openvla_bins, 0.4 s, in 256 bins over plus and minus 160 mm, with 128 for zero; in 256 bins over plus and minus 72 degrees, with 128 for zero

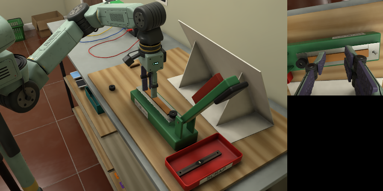R 25 -23 831, 3 79 61, -35 -56 75, 37. Camera 638, -3 -79 -61

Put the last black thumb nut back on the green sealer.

78 111 175 126 67 80 79
